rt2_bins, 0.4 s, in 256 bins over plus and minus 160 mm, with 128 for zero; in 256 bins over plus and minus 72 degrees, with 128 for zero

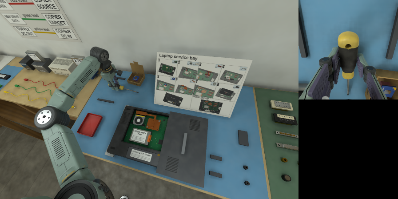R 792 216 909, 1 -1 -100, 100 3 1, 31. Base. Camera 342 -226 1562, 50 25 -83, 28 -95 -12

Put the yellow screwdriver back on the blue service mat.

0 128 131 110 129 128 128 167 128 128 128
